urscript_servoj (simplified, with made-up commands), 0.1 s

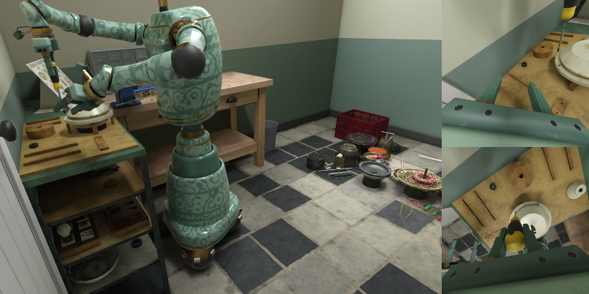R joints 109 8 -85 69 140 -124 -62, 539 -20 1096, 1 0 -100, -22 -98 0, 32. L joints 79 70 -89 125 39 -31 -150, 525 192 993, 71 -53 -47, -71 -58 -41, 56. Torso joints 311. Base. Camera 487 1223 1237, -42 -80 -42, -87 49 -5
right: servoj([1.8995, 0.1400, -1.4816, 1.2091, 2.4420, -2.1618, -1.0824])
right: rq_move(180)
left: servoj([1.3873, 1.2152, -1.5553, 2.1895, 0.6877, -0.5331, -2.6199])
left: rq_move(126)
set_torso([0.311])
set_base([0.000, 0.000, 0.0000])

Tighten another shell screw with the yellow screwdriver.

right: servoj([1.8261, 0.2384, -1.3669, 1.2747, 2.4273, -2.2826, -1.4729])
right: rq_move(255)
left: servoj([1.3867, 1.2153, -1.5549, 2.1902, 0.6864, -0.5337, -2.6188])
